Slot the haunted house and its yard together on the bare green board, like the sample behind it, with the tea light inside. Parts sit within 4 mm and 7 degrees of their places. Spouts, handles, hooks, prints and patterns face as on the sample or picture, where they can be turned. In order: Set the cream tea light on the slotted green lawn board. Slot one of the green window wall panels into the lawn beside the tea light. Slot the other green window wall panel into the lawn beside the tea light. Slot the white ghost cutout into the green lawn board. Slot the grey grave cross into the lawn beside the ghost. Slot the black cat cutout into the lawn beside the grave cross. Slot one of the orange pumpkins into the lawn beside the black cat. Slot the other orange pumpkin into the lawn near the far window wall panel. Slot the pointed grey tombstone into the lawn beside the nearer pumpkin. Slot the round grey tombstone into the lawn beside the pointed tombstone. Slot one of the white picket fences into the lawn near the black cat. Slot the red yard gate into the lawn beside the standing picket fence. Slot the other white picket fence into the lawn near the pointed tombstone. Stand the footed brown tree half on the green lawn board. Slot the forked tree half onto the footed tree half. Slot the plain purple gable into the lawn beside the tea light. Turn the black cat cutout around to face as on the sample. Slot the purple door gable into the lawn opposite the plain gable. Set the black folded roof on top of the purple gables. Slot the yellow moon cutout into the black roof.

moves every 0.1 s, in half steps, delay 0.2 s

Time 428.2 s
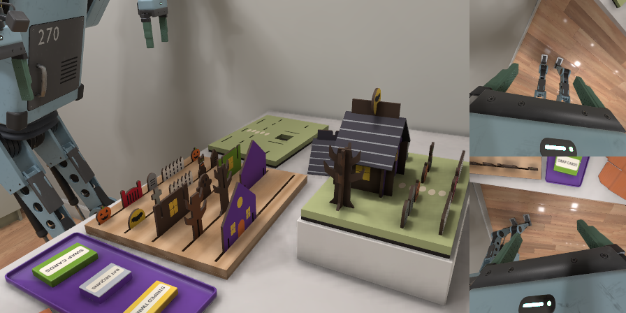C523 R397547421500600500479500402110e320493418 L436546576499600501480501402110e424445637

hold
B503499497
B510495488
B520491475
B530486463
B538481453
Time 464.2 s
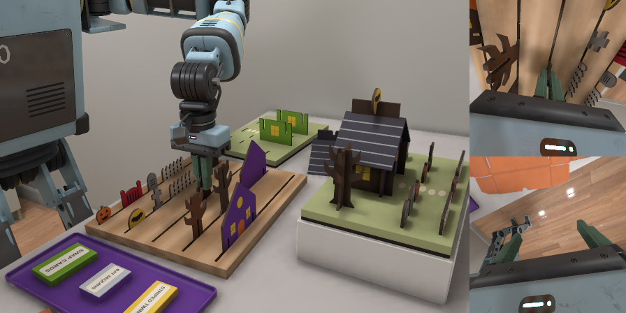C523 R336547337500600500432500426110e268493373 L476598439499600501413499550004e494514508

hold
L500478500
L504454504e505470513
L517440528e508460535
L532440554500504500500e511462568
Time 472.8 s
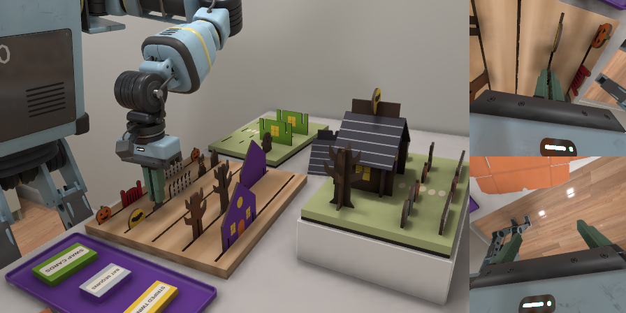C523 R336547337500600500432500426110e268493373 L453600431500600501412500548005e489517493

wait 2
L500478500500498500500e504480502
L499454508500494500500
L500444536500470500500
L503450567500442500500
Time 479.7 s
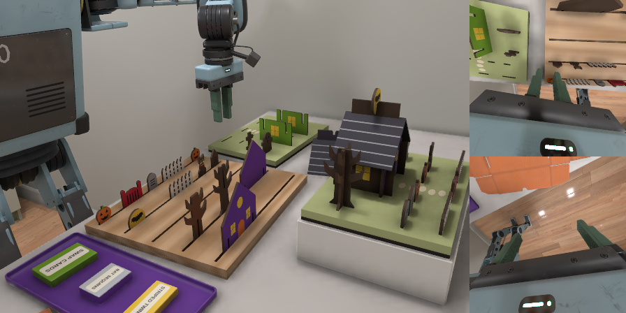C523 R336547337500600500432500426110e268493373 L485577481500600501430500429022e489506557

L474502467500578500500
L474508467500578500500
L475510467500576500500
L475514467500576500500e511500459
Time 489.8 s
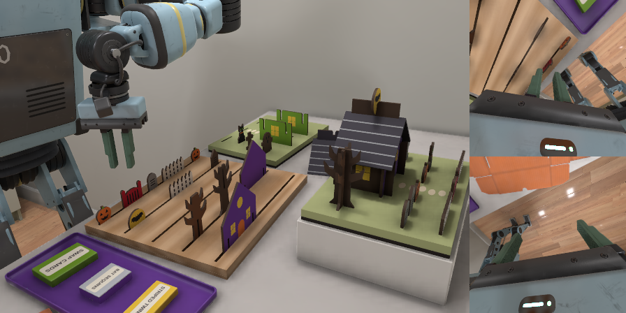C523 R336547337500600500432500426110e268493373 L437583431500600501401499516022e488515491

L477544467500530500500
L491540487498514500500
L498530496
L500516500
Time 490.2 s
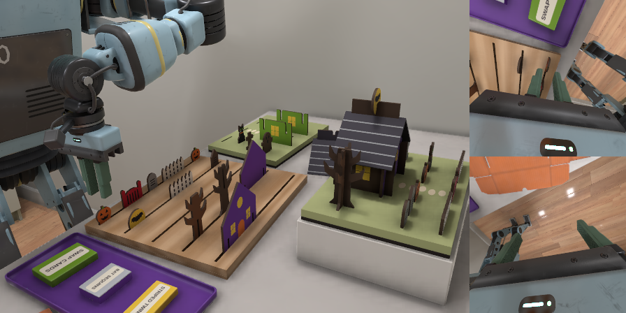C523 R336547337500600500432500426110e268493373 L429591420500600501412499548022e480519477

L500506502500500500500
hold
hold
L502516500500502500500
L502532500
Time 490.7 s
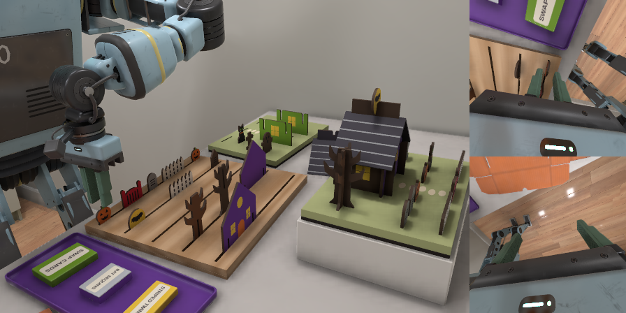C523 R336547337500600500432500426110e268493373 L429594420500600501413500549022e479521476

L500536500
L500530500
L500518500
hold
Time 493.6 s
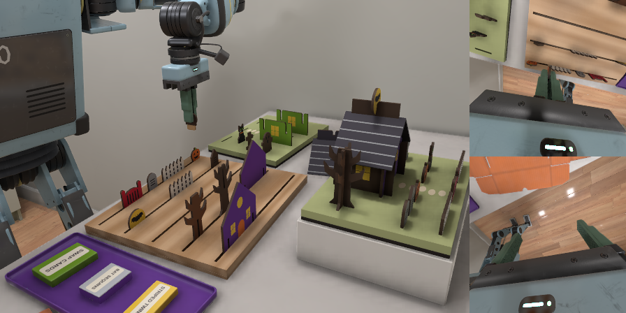C523 R336547337501600500432500426110e268493374 L470574477499600500457500410004e492510547

L562506589502426500500
L563508587500428498500
L563512587500428498500
L561518587500428500500
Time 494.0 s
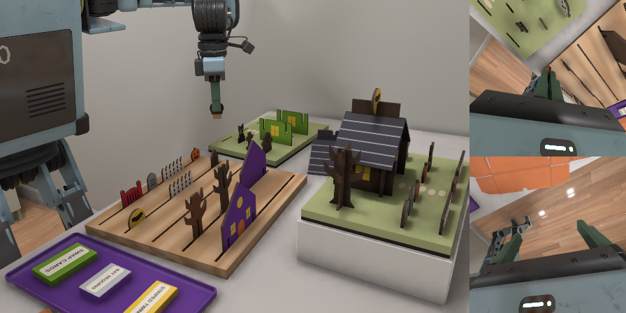C523 R336547337501600500432500426110e268493374 L484575496499600500513500401004e482508570

L559526585500430500500
L557532581500434500500
L547544568502446500500
L533552548502460498500
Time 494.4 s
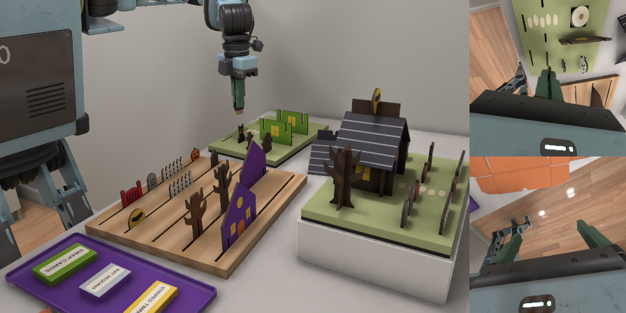C523 R336547337500600500432500426110e268493373 L497580515499600499563500422004e470506584

L517552524500478498500
L507546509
L502536500
L500528500
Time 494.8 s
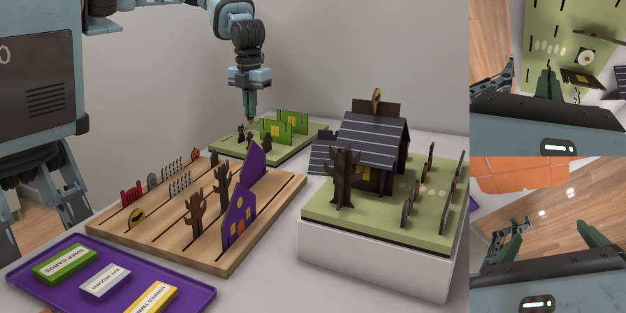C523 R336547337500600500432500426110e268493373 L503589524499600500580500440004e468506586

L498520498
L498514498
L500508500
hold
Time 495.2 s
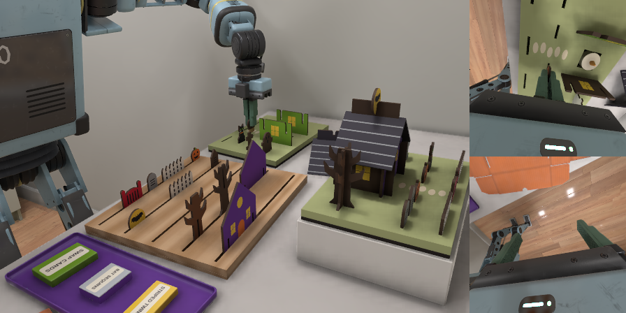C523 R336547337500600500432500426110e268493373 L503596524499600499580500440004e470507585

hold
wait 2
L500508500
L500516500
L502520500
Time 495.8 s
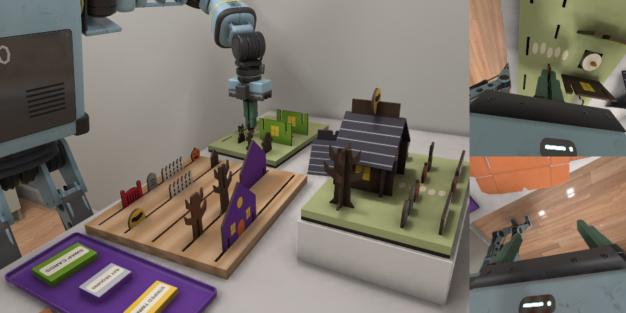C523 R336547337500600500432500426110e268493373 L503597524499600499580500440004e470507584

L502520500
L500520500
L500518500
hold
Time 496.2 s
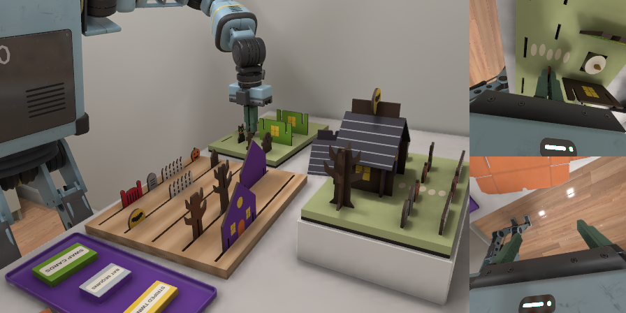C523 R336547337500600500432500426110e268493373 L503601524499600499580500440004e471508583

L500510500
hold
hold
L500506500502500500514
L500502500
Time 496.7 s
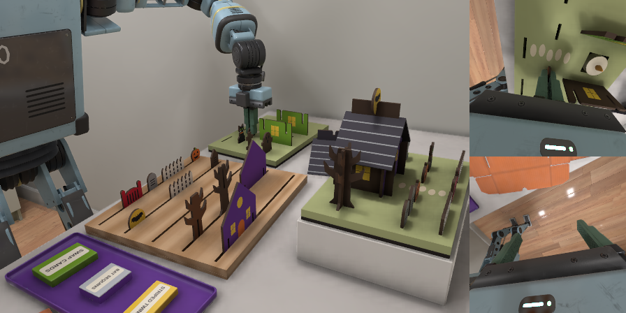C523 R336547337500600500432500426110e268493373 L503602524499600499580500440004e472508583

L502496500
hold
hold
hold
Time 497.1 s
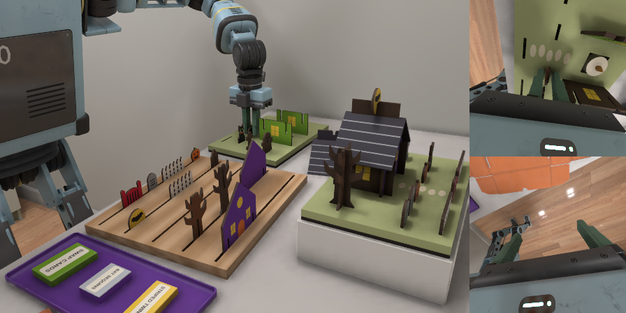C523 R336547337500600500432500426110e268493373 L503602524499600500580501440018e472508582

hold
L500480500
L500454500
L498426498498502500500
L494412495500510500504
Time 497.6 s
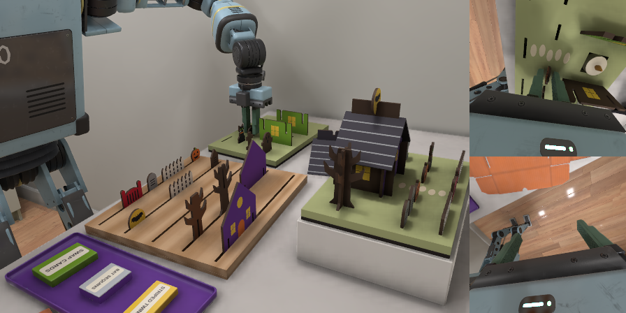C523 R336547337500600500432500426110e268493373 L503600524499600500580501440018e471508583

L484424484500536500500
L473448473500562500500
L469470470502572500500
L469482468502574500500
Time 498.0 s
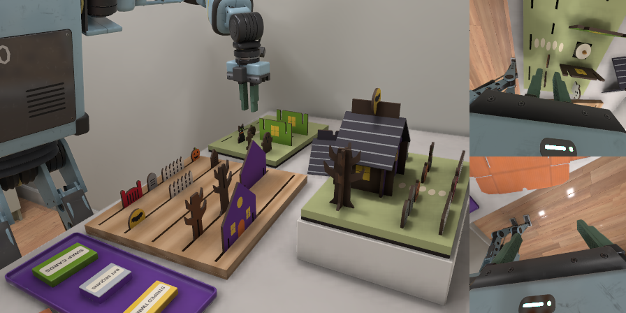C523 R336547337500600500432500426110e268493373 L502584522500600499572500431022e467505587

L469488468500576502500
L469490468500576502500
L469494468500574500500
L467496468500574500500
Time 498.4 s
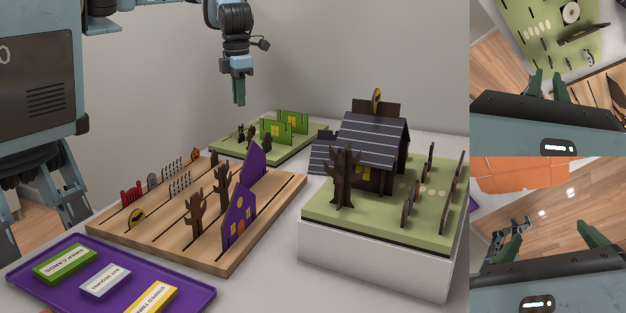C523 R336547337500600500432500426110e268493373 L495578516500600500523500403022e468505586

L467498468500574500500
L469500468500574500500
L469502468500574500500
L469504468500574500500
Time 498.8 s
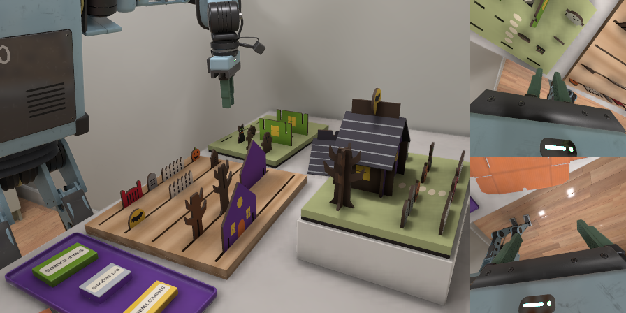C523 R336547337500600500432500426110e268493373 L488577509500600500467500406022e472506583

L469506468502574500500
L469506468502574500500
L469508468500576500500e523506472
L467510470500576500500
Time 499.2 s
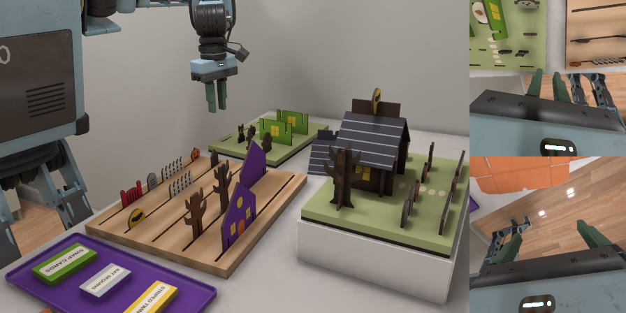C523 R336547337500600500432500426110e268493373 L481578502500600501421500439022e476509577

L469512468500574500500
L467518468500574502500
L469524468500574500500
L471530471500570500500
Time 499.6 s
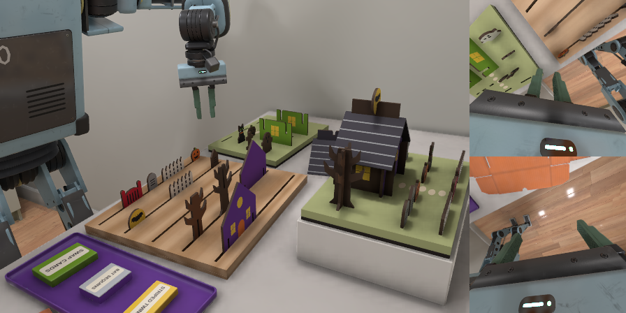C523 R336547337500600500432500426110e268493373 L474580495501600501400501492022e481511570

L476542477500554500500
L486548484500536500500
L493544493500518500500e508510483
L498532498
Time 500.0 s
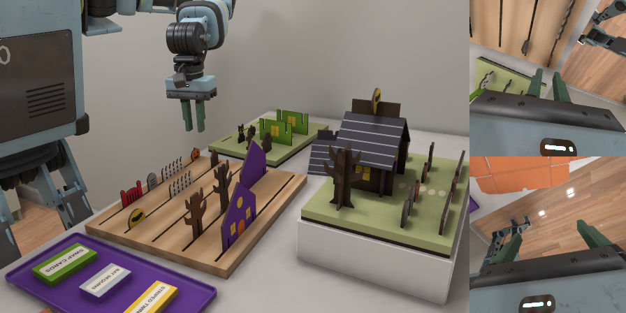C523 R336547337500600500432500426110e268493374 L468587489500600500409500541022e486516562

L500516500
L500506502500500500500
hold
hold
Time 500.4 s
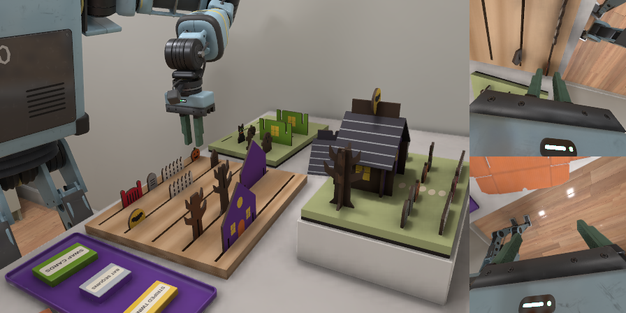C523 R336547337500600500432500426110e268493373 L467594488500600500413500549022e487518559

L500516500
L500532500500500502500
L500536500
L500530500
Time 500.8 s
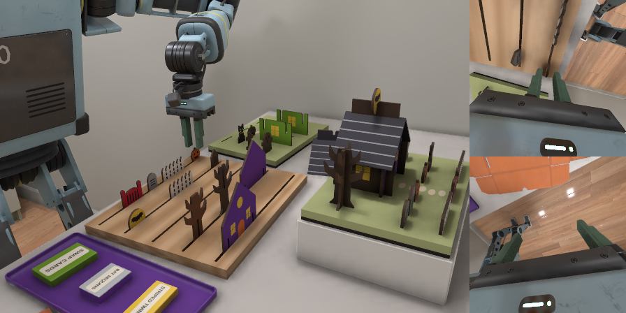C523 R336547337500600500432500426110e268493373 L467597488500600500413500549022e487518559

L500518500
hold
hold
L500500500500500500478
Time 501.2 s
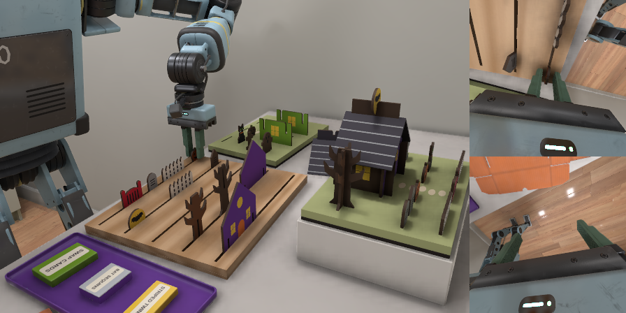C523 R336547337500600500432500426110e268493373 L467602488499600500413500549022e487521558

hold
hold
hold
hold
hold
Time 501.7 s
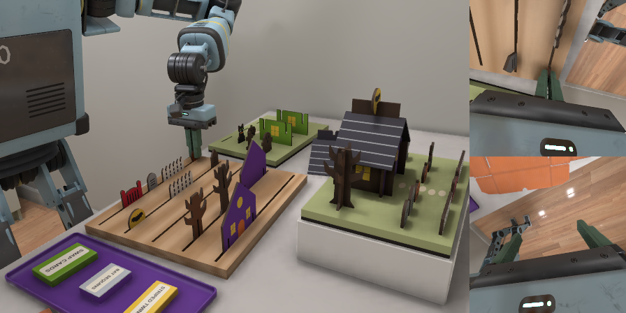C523 R336547337500600500432500426110e268493373 L467602488500600500413500549004e487521558

L500478502
L504454504500494500500
L514444522500468500500
L526448541500440500500
L531460550500428500500
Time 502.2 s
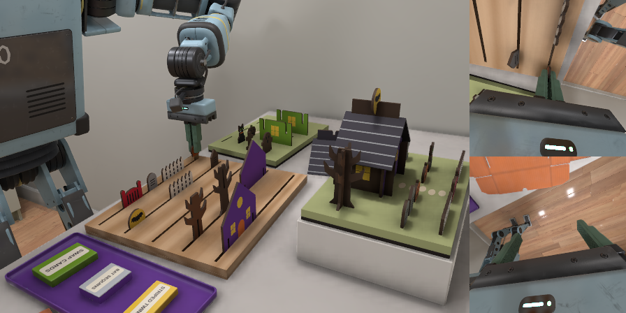C523 R336547337500600500432500426110e268493373 L467597488500600500412500547004e487519560

L534472552500424500500
L534480552500422500500
L537484550500424500500
L537486550500424500500
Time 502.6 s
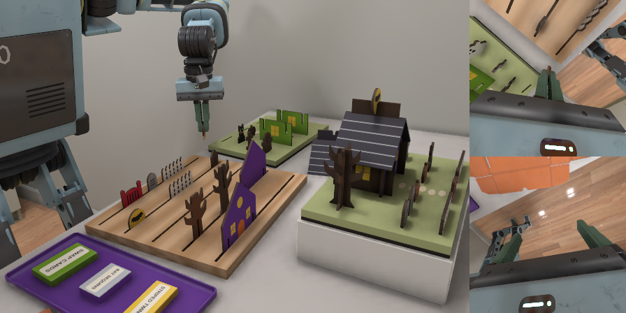C523 R336547337500600500432500426110e268493373 L474588499500600500400500498004e480512573

L537490550500424500500
L539492549500424500500
L541492547500424500500
L541494545500424500500
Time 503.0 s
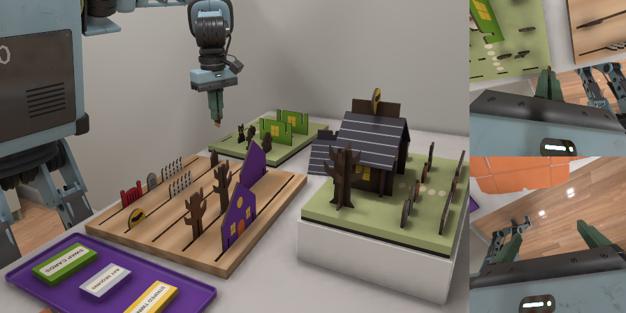C523 R336547337500600500432500426110e268493373 L482585510500600500418500443004e471507583

L543496545500422500500e478498520
L543498543500422500500
L546500541500424498500
L546504541502424500500
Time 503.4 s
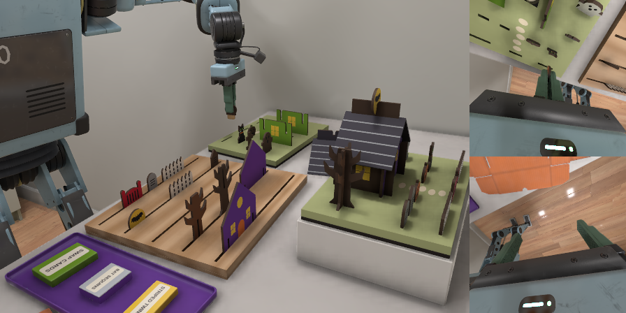C523 R336547337500600500432500426110e268493373 L491584520499600500465500406004e465504588

L546504539500424500500
L546508539500424500500
L548512540500424500500
L546518535500428500500
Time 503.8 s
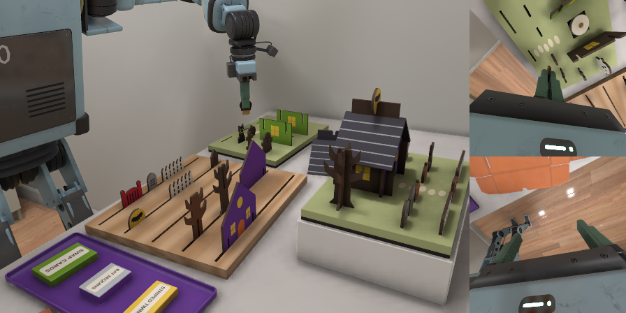C523 R336547337500600500432500426110e268493373 L501584528500600500523500403004e463503590

L543522531500436498500
L532530524500452498500
L521534514500468500500
L509532507500484500500
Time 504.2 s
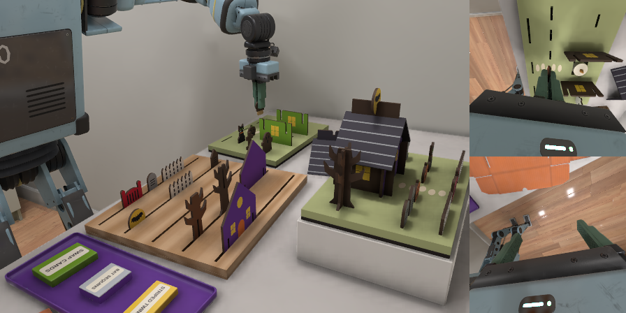C523 R336547337500600500432500426110e268493373 L510587536499600500566500425004e464503590

L504528502
L500522500
L500516500
L500508500
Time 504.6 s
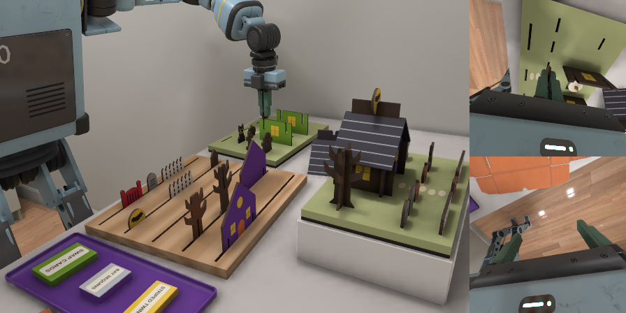C523 R336547337500600500432500426110e268493373 L514595539499600500580500440004e466505588

hold
hold
hold
hold
L500508500
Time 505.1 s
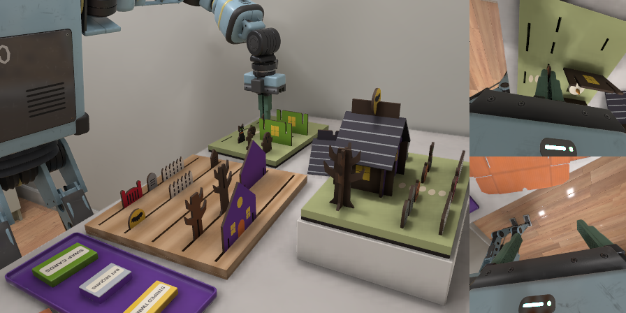C523 R336547337500600500432500426110e268493373 L514597538500600500580500440004e467505587

L500518500500498500500
L500522498
L500520498
L500520500
L500518500
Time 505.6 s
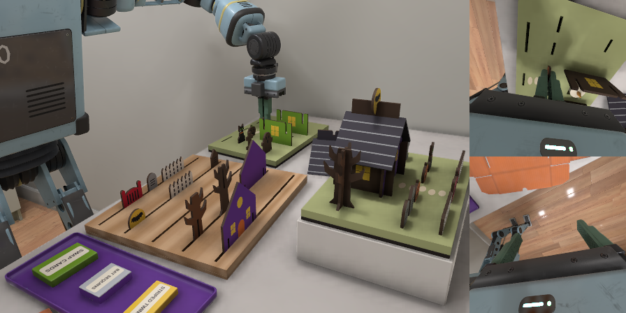C523 R336547337500600500432500426110e268493373 L514600538499600500580500441004e468506586

hold
L500510500
hold
hold
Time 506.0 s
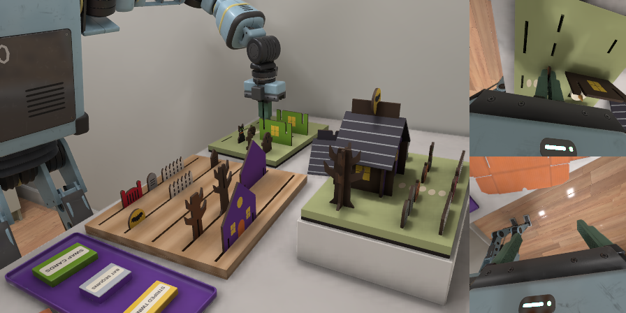C523 R335547337500600500432500426110e268493373 L514602538500600500580500441004e469506585

L500506500500500500514
L500504500
L500500500
hold
hold
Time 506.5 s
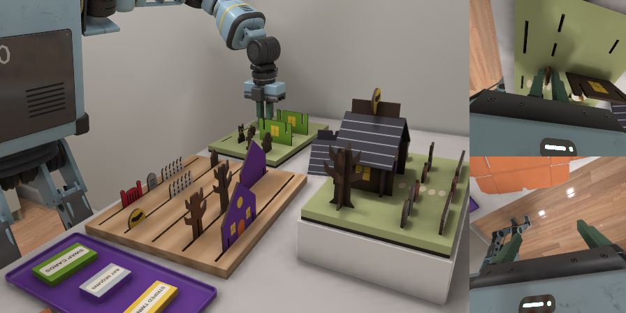C523 R336547337500600500432500426110e268493373 L514603538499600500580500441018e469506585

hold
hold
L502478500
L500454500
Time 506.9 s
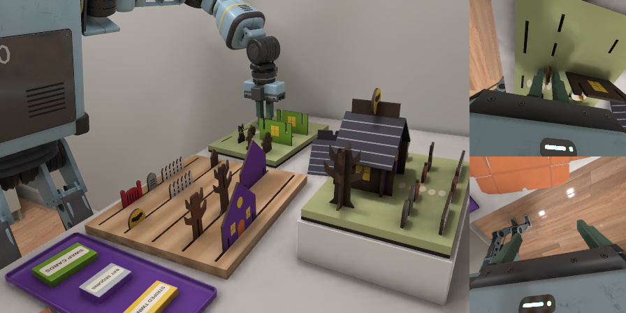C523 R336547337500600500432500426110e268493373 L514602538500600500580500441018e469506585

L498428500e475492523
L495412493500500500504
L482418466500498500500
L465436438500496502500
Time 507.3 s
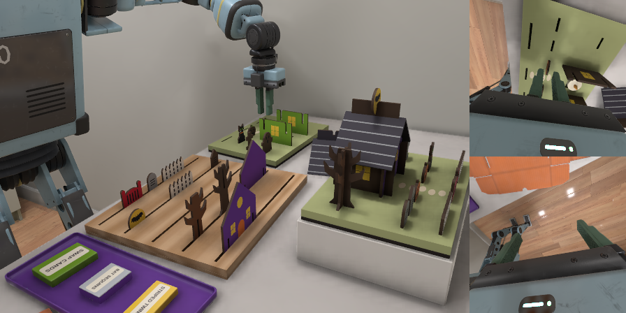C523 R336547337500600500432500426110e268493373 L514590538500600500581500441018e465505588

L457458419500496502500
L452474410500496500500
L450484408500494500500
L448490408500494500500
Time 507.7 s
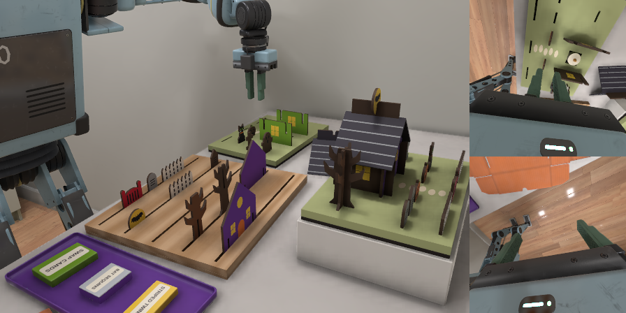C523 R336547337500600500432500426110e268493373 L506578524500600500582500443022e465504589

L448498408500494500500
L448504406500494502500
L448508406500496502500
L448514408500496500500e553516423
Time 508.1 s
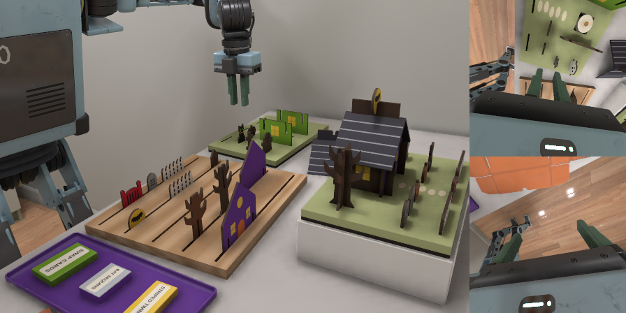C523 R336547337500600500432500426110e268493373 L494576504500600500584500447022e475507579

L449524412500494500500e548520417
L455534418498494500500e539526418
L466548442
L481552468500498500500
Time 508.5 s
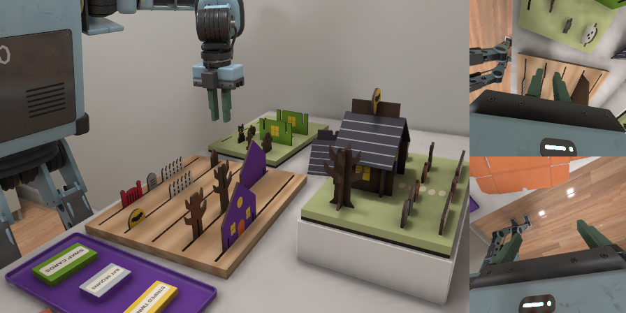C523 R336547337500600500432500426110e268493373 L483580484500600500586500450022e486512562

L493542487
L498532498
L500518500
hold
